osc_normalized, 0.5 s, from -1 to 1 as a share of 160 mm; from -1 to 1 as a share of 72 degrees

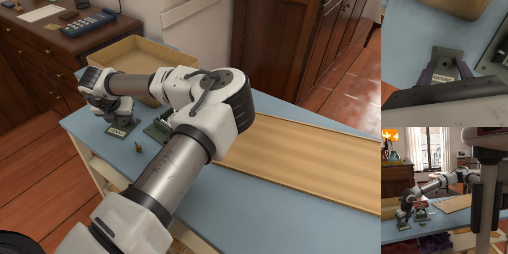R 592 479 24, 30 28 -91, 66 -75 -1, 54. Base. Camera 340 -130 576, 48 54 -70, 72 -70 -5

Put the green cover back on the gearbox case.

[0.000, 0.000, -0.002, 0.000, 0.000, 0.000, 0.71, 0.000, 0.000, 0.000]
